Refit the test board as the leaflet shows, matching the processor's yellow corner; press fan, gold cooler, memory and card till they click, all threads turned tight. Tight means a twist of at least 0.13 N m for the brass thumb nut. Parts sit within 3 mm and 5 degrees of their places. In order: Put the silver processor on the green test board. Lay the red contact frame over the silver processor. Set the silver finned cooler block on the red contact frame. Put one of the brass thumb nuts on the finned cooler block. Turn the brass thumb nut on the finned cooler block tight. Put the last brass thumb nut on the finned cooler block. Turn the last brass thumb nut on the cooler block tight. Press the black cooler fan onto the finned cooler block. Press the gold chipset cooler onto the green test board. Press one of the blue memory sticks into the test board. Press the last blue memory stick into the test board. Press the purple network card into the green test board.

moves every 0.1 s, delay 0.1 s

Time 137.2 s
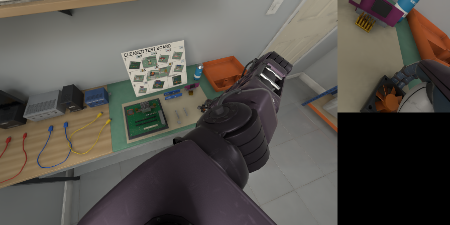C561 R565669350500600500526500596062t513502604i520577606m505576606r492534556l482533550e577561322 E458562

Rt500505500i500497500m500495500
Rt500505500i500497500m500495500
Rt499500500i500497500m500500499
Ri500496499
Rt500504500i500500499m500498499
Rt501512500i499498500m500494500r500500498l500500499
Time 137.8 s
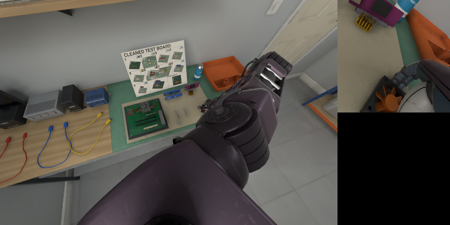C561 R565669350500600500526500596056t512504604i520572605m505573605r492534556l482533550e577561322 E458562

Rt502519499i499495501m500492500l500500498
Rt501520498i499492500m500490499r500500497
R499497500i499490500m500489498l501500498
R498493500r500500498l501500498
R493485500501499500500r500500498
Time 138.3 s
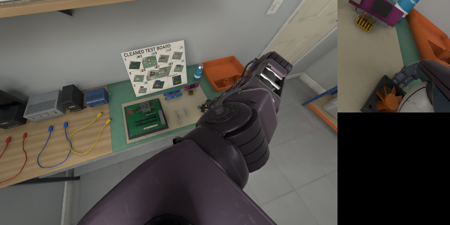C561 R565669350500600500526501597053t513507605i520573605m505573605r492533553l482533548e578560321 E458562

R486475499501498500500r500500498l500500498
R475473499500496500500
R464479499500494500500t501519498i500491500r500500498l500500498
R452487499500492500500
R441490499500491500500
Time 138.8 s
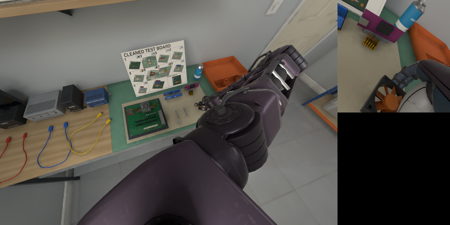C561 R556659350500600500521500598053t513507605i520573606m505573605r492533550l482533545e581555320 E458562

R435490499500490500500r500501498l500501499
R434489498500490500500
R433489498500489500500
R433489499500489500500e468514519
R433489498500489500500e463513520
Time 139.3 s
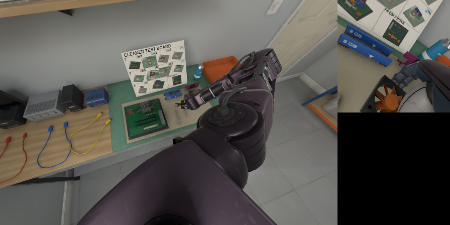C561 R521653349500600500502500600053t513507605i520573606m506573605r492534548l482534544e568564328 E458562

R434489499500490500500
R433489498500490500500r500501499l500501499
R434489498500489500500
R435489498500489500500
R436490498500490501500e453504511
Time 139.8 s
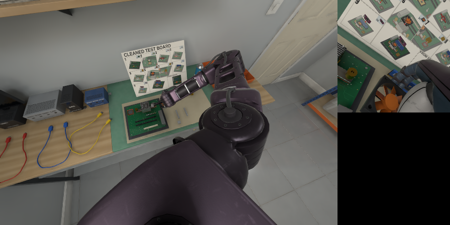C561 R488648349500600500483500599053t513507605i520573606m506573605r492535547l482535543e547570336 E458562

R442495498500491501500r499501500
R452504499500492500500
R465510499500494500500
R477513498
R488510498501498501500
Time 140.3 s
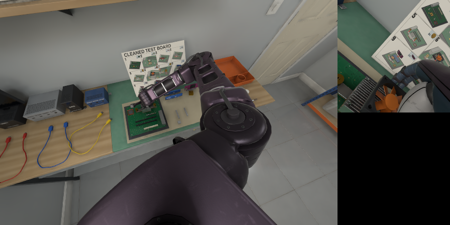C561 R464648349500600499471501596053t513507605i520573606m506573605r491536547l482535543e531572338 E458562

R495505499
R499501499
hold
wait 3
R501499498
R502499498
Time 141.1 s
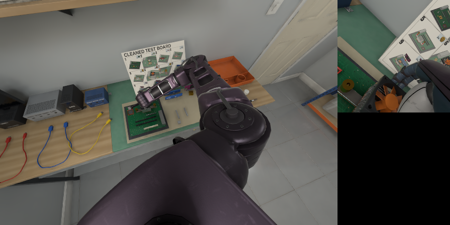C561 R461651349500600500469500595053t513507605i520573606m506573605r491536547l482535543e528575338 E458562

hold
hold
hold
R499500499499501500500
R499501499498501501500
hold
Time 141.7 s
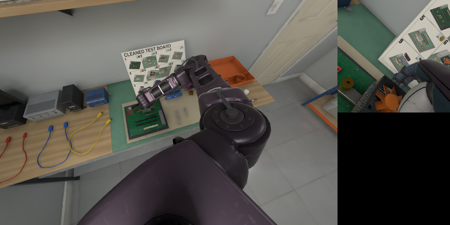C561 R461651349500600500470500595053t513507605i520573606m506573605r491536547l482535543e528575338 E458562

R500501499500500501500
R500501499
R500502499
R500502499
R500503499
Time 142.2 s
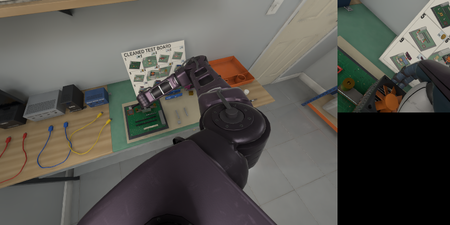C561 R461652349498600499470501595053t513507605i520573606m506573605r491536547l482535543e528575337 E458562

R500504499
R500505499
hold
hold
R500504498t502524496i499489499m499487497
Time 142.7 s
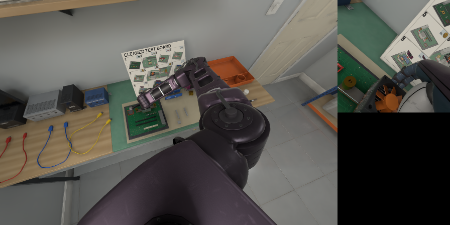C561 R461654349498600499470500595053t513507605i520573606m506572605r491536547l482535543e528576337 E458562

R500506498t503539490i499481498m499480495l500500501
R501508498t504547484i498477496m499476493
R501509498t505547483i498476496m499476493
R501511498i498475496m499474493
R501512498l500500499
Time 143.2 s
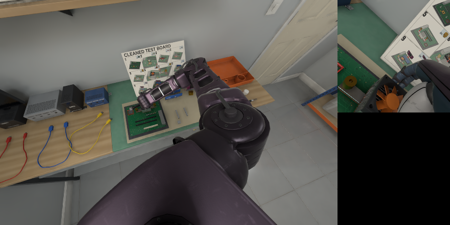C561 R461654349497600499470500595051t513508605i520572605m505572605r491536547l481535543e527577337 E458562

R501508498t504547482m500475493
R501504499e499498501
R501500499
R500496500
R500496500
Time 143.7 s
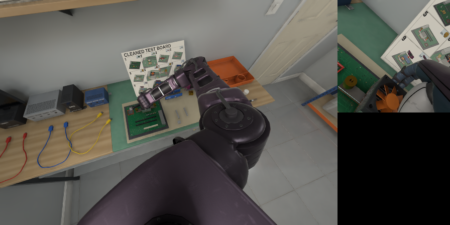C561 R461654349498600499470501595051t513508604i520572605m505572605r491536547l481535543e528576337 E458562

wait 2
Rt502526495i499487499m500487498
Rt499500500i499500500m500499500
Rt500498500i500502500m500502500
Rt500497500i500504500m500504500
Rt500488499i500511500m500510500r500500501l500500501
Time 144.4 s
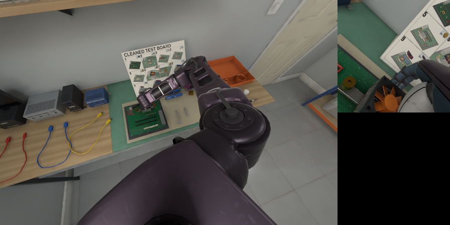C561 R461653349498600499470501595058t513504604i520574605m505574605r491536547l481535543e528575337 E458562

Rt500490499i500509500r500499504l501498503
Rt500495500i500503500m500503500r500499503l501497504
Rt500502500i500496500m500498500r500499505l501499503
Rt500504501m500497500r500500503l500500502
Rr500501503l500500501
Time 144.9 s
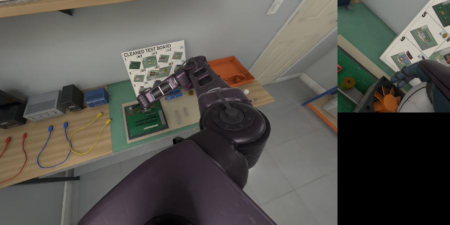C561 R461653349498600499470501595070t513497604i520579606m505580605r491534552l482533547e528575337 E458562

Rt500502500r500500502l500500501
Rl501500501
R500498498l501500501
R500496499r500499501l500500501
R500492499l500500501
R499488499l500500501
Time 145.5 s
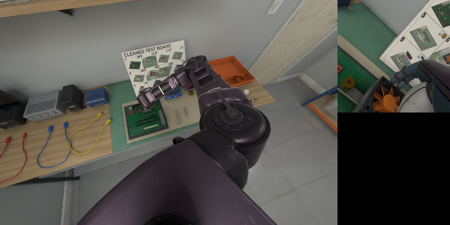C561 R461652349498600499470501595066t513500604i520578606m505579605r491534555l482533549e528575338 E458562

R499489499
R500494499l501500501
hold
hold
R503489500501502500500t500507500i500496500m500494500
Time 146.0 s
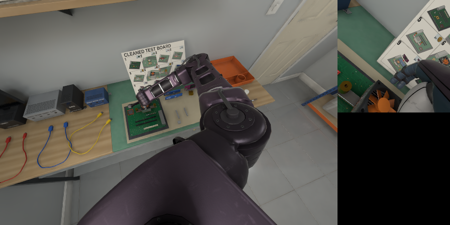C561 R461649349498600499470501595066t513500604i520578606m505579605r491534555l482533550e529573338 E458562

R508481502502506502500t500512500i500489500m500488500
R517482506505511505500m500489500
R525490509509516507500t500505500i500497500m500495500e519499499
R530499510510519506500t499500500i500500499
R530504510508520506500t500510499i500495499m500495499r500500499l500500499e508496500
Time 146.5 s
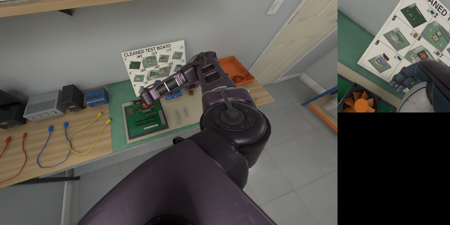C561 R470643353491599510491489599046t513510604i520570606m505568605r491534555l482533550e536572338 E458562

R531507511506521506500t500501500i500499500m500499500r501500500l500500501e490476508
R537507515505525505500t501516498i499492500m500492499r500500499l500500499e477463512
R544507520504530504500t500497500i500500501m500501500r500500501l500500501e480469509
R547506521502531503500i500501500e496483504
R547507520500531503500m500504501e510496500
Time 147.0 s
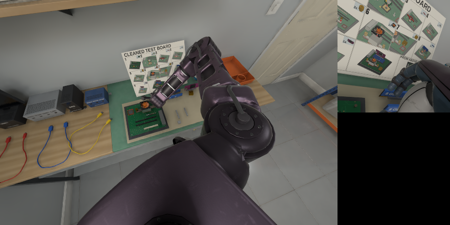C561 R490647362489597522536483592036t513516604i520565606m505565605r492534556l482533550e532560341 E458562

R548508520499532503500e517502498
R547508519499531503500e522507496
R545508519500531503500e523509495
R545508519500530503500
R546508521498531503500
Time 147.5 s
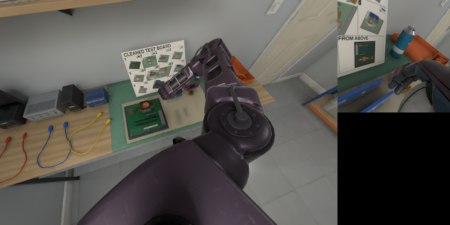C561 R514651372496597525579487559042t513513604i520567605m505567606r492534556l482533550e542563339 E458562

R546508521495531504500
R545507520492530504500
R542507519490528503500
R537508518488525502500
R529510514487519502500e484512501
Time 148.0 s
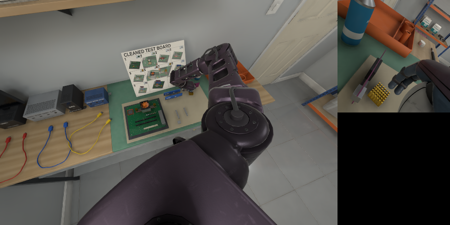C561 R536656382501599511599498513042t513513604i520567605m505567606r492534556l482533550e545566338 E458562

R520511509490513502500e481513501
R511510506494508501500e483515499
R505506502497504500500
hold
hold
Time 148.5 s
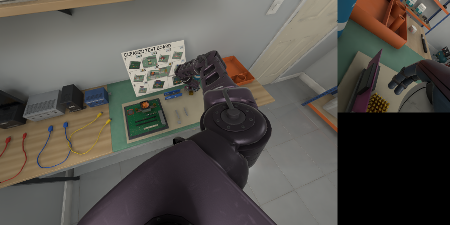C562 R543660385500600500600500499042t513513604i520567605m505567606r492534556l482533550e539571338 E458562

R500500499
R499507499500499500500
R499515499500498500500
R499518499
R500515500
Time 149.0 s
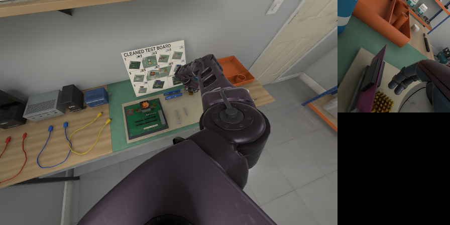C561 R542665385500600500600500501042t513513604i520567605m505567606r492534556l482533550e536576336 E458562

R500509499
hold
hold
hold
Rt500505501i500495500m500495500
hold
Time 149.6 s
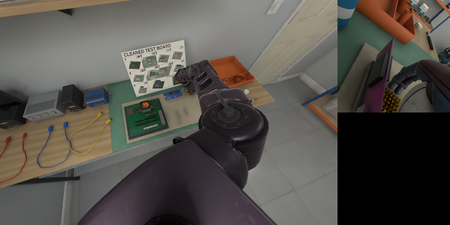C561 R543668385500600500600500501040t513513604i520566605m505566606r492534556l482533550e534579335 E458562

Rt500505500i500495500m500494500
Rt500505500i500495500m500494500
Rt500505500i500495500m500494500
Rt500500499i500495500m500499500
R499499499500499500500t500504499i500499500m500497499r500500499
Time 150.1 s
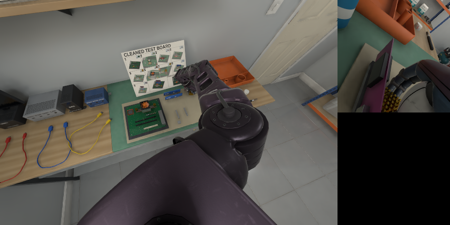C561 R543668385500600500600500501029t513518605i520560606m505559606r492534556l482533550e534579335 E458562

Rt501511498i499497499m500495498r500500498l500500498
Rt501517496i499495498m500493497r500500497
R500499498i499493498m500492497l501500498
R500497498t501516496i500492498r500500498l501500498
R500493498m499491497r500500498
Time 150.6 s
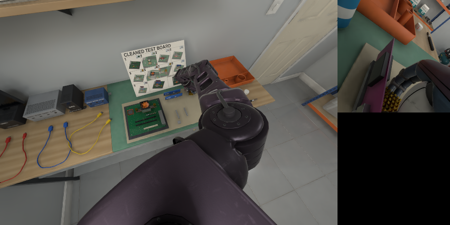C561 R542667385500600500600500502027t513519604i520559605m506559605r492534553l482533548e534578336 E458562

R500483499r500500498l500500498
R499471499r500500498l500500498
R495462496500498500500
R487457493500494500500r500500498l500501498
R475462489500488500500e516467504
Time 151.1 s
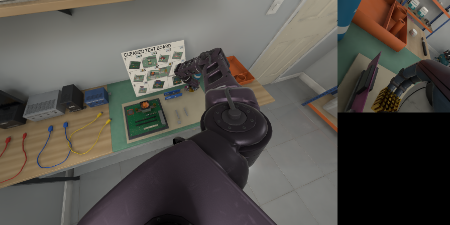C562 R540653384500600500600500506027t513519604i520559605m505559605r492533550l482533545e544565338 E458562

R464476484500482500500
R453489480500477500500r500501498l500501498
R444495477499473500500
R438496475499470500500
R437496473500469500500e475497505
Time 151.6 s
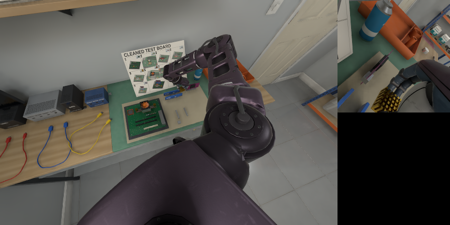C561 R516646374500600500589500546027t513519604i520559605m505559605r492534547l482535543e541559340 E458562

R438496473500469500500r500501500
R438497474500469500500
R438497474500469500500
R439497474500469501500e466498501
R439496474499469501500r499501499
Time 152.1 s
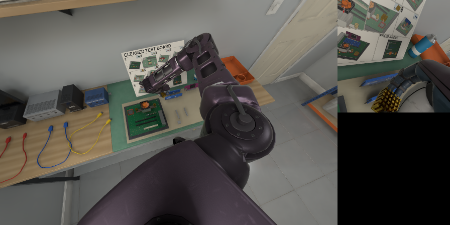C561 R485645362500600500552500586027t513519604i520559605m505559605r492535547l482535543e525559342 E458562

R438496474500469500500
R439496474500470500500e464499495
R439496474500470500500e463498493
R440497475500470501500e464500491
R444500476500472501500e467501490
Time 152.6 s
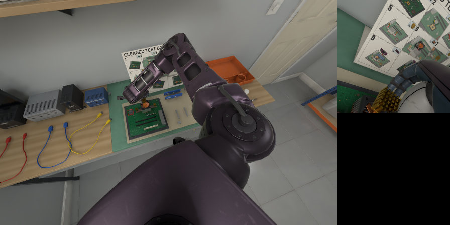C561 R453643349501600500500500600027t513519604i520559605m505559605r491536547l482535543e506558339 E458562

R452507479500476501500e471506489
R462518484500481501500e476514488
R474529489500486501500e484524488
R486535493500492500500e493533488
R495533496
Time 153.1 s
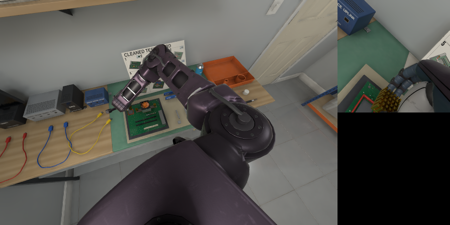C561 R436653342501600500469500595027t513519604i520559605m505559605r491536547l482535543e495567333 E458562

R500525499
R501515500
R501507499
hold
hold
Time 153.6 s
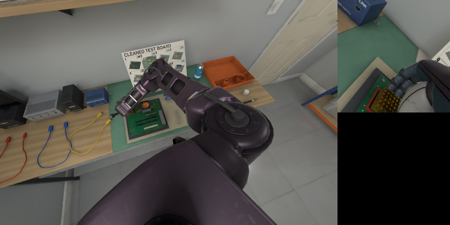C561 R435661342500600500469500595027t513519604i520559605m505559605r491536547l482535543e494573330 E458562

hold
R500501501
R499502502500499500500
R498502501
R499501500
R500501499
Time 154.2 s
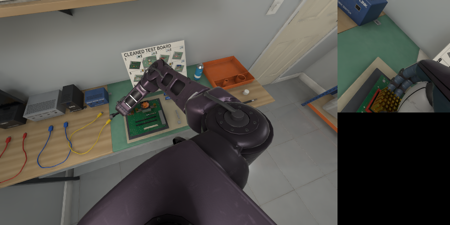C561 R435662343500600500468500595027t513519604i520559605m505559605r491536547l482535543e494574330 E458562

R500501499
R500503499
R500504499
R500503499
hold
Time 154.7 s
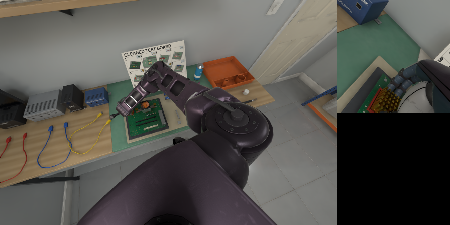C561 R435663343500600500468500595027t513519604i520559605m505559605r491536547l482535543e494575330 E458562

hold
R500504498t501524492i498488497m500488496r500500501
R500506498t502532488i498484495m500484494
R501508498t503532487i498484495
R501510498
R501512497r500500499
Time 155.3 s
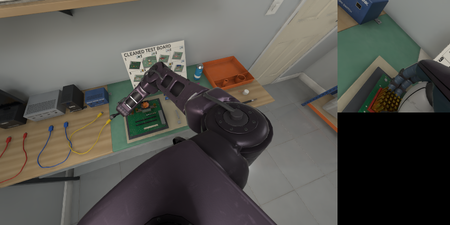C561 R435664343500600501469499595026t513520604i520558605m506558605r491536548l482535543e493576329 E458562

R501513497499500499500
R501508498
R501504499
R500500499
R500496499e499494502
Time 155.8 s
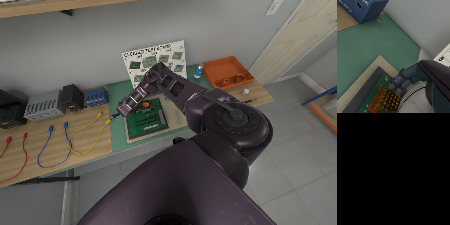C561 R435664343500600500469500595026t513520604i520558605m506558605r491536547l482535542e494576329 E458562

R500496499
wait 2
R500497499t501517495i499492498m499492497
Rt500499500i500499500m500499500
Rt500498500i500502500m500502500
Rt500496500i500504500m500504500
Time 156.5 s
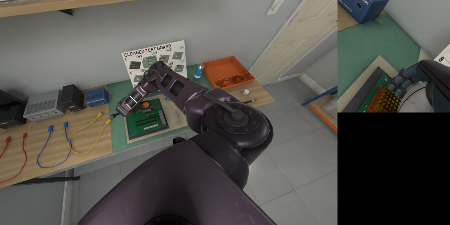C561 R435663343501600500469500595029t513518604i520559605m506559606r491536547l482535542e494575329 E458562

Rt500493500i500508500m500507500r500500501l500500501
Rt500494500r500497503l500498504
Rt500497500i500502500m499503500r500498505l500499503
Rt500501500r500499503l501498503
R500496499r500500502l501499504
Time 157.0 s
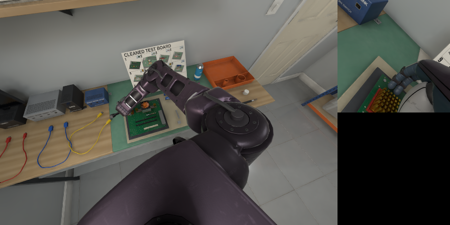C561 R435663343500600500469501595042t513511604i520566605m506566606r491533551l481534546e493575329 E458562

R500489499r500500502
R500487499
R500492498r500500502
Rr500500502l500500501
R500499499
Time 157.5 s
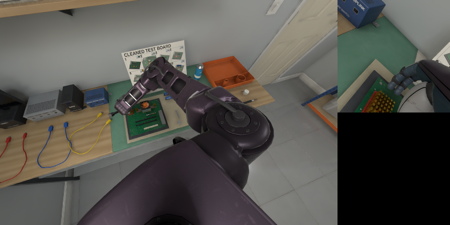C561 R435659343500600500469501595040t513513604i520565605m505566606r492533554l482532549e494572331 E458562

hold
R500498499t500506500i500494500m500494500r500500501
R500490499t500504500i500497500m500497499
R500479499t501518497i499492499m500491498r500501499l500501499
R500468499t500504500i500496500m500495500r500501500l500501500e506477510
R501460499501500500500t500502501i500496501e507472511
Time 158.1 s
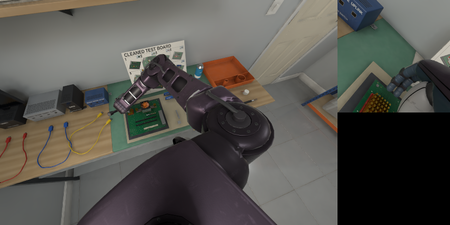C561 R435655343500600500469500595029t513520604i520561605m505561605r492534555l482533550e495570332 E458562

R506458500504500504500t499499501i500497501m500497501r500500501e512472512
R512462502507500508500t500503500i500498500m500498500
R523474507513500513500t502521493i499490497m500489496r500500499l501500499
R533489511518501516500t500501500i500498500m500499500r500499500l501499500
R543504514519501515500t501510496i499493498m500495498r500500499l500500499
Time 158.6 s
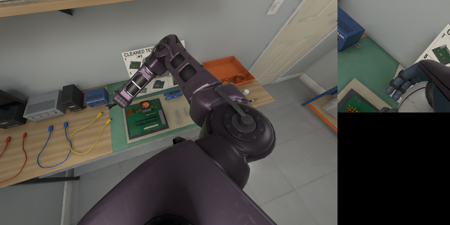C561 R442636346487598514470483594006t514533602i519551604m505551603r492534555l482533550e509559340 E458562

R550514516517501511500t499490503i500503501m500504502r500500501l500500501e550526503
R555518519512501505500e559530498
R557519522508501499500e564526494
R558519524505501496500e558516492
R557519524504501494500e547507492
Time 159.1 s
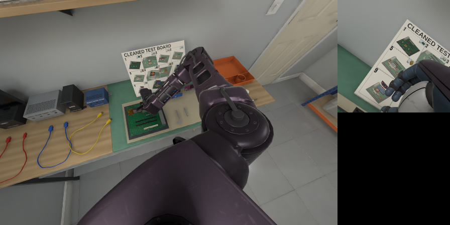C561 R464642355477591534474461588016t513525604i519553605m505554605r492534556l482533550e530570339 E458562

R556519523504502494500e542505490
R555518523502502494500e537499491
R554517523494501492500
R551516523486501490500
R543513521478501490500
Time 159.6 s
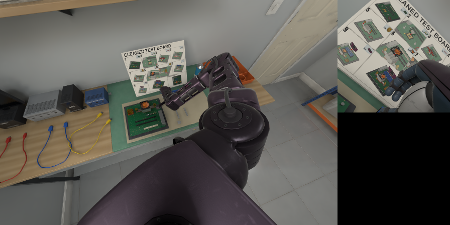C561 R495653369490594533471465589017t513524605i519553605m505554605r492534556l482533550e554569334 E458562

R533509518475501492500
R522505512479500495500
R513502507486500497500
R506501503493500499500
hold
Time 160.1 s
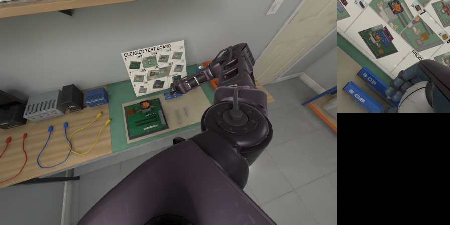C561 R509657375500600501470499595017t513524605i519554605m505554605r492534556l482533550e557562335 E458562

hold
hold
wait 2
R498499499
hold
hold
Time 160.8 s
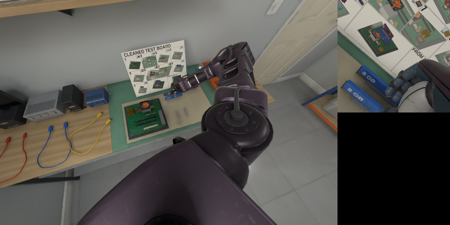C561 R509657375500600500470500595017t513524605i519554605m505554605r492534556l482533550e557562335 E458562

hold
R500508499
R500517499
R501520500
R500516500
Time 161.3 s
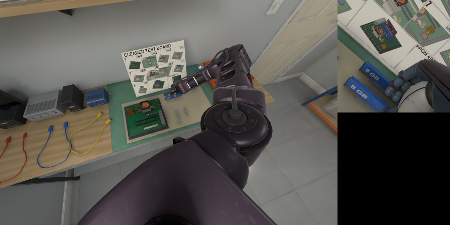C561 R509661375500600500470500595017t513524605i519554605m505554605r492534556l482533550e556564335 E458562

R500509499
hold
R500500499
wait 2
Rt500506500i500496500m500495500
hold
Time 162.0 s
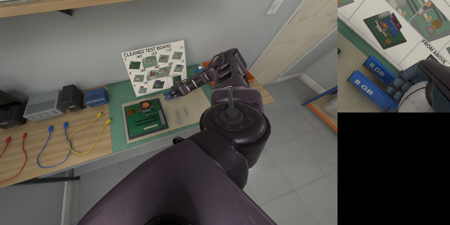C561 R509665375500600500470500595017t513524605i519553605m505554605r492534556l482533550e554567335 E458562

Rt500506500i500496500m500495500
Rt500505500i500495500m500495500
Rt500505500m500495500
Ri500495500m500494500
Rt500504499i500499500m500498499
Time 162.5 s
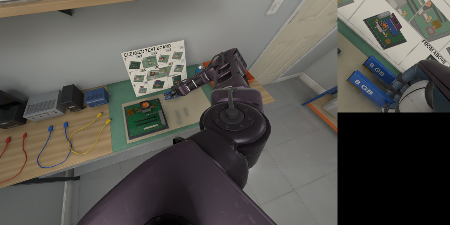C561 R509665375500600500470500595004t513531605i520547606m505547606r492534556l482533550e554567335 E458562

Rt501510496i499497498m500496497r500500498l500500498
Rt501516493i499495497m499494496
Rt502516493i499493497m499493496r500500497l501500498
R499496499m499492496l501500498
R499492499r500500498
